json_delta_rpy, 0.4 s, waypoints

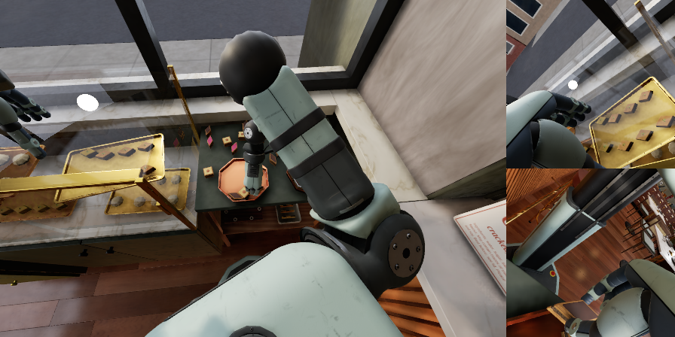R 338 -175 54, 1 -1 -100, -81 59 -1, 11, tips 13 21 104, 13 54 105, 5 37 58, -9 35 51. L 470 167 393, 0 0 -100, -100 0 0, 81, tips 13 10 103, 18 -89 104, 3 -89 105, -11 -90 102. Base. Head -30 58. Camera 114 -33 615, 46 -26 -85, -50 -87 0

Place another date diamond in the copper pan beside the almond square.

{"right": {"position": {"x": 0.0, "y": 9.3, "z": -4.7}, "rotation": {"roll": 0.4, "pitch": -0.2, "yaw": 5.5}, "grip": 0.00, "thumb": {"thumb_x": 0.5, "thumb_y": 4.4, "thumb_z": -0.8}, "index": {"index_x": 0.8, "index_y": -4.5, "index_z": -1.0}, "middle": {"middle_x": -0.1, "middle_y": -0.1, "middle_z": 0.2}, "ring": {"ring_x": 0.0, "ring_y": 0.0, "ring_z": -0.1}}, "left": {"position": {"x": 0.4, "y": -0.1, "z": -0.1}}, "base": {"forward": 0.1, "left": 0.1, "turn_left": 0.0}}
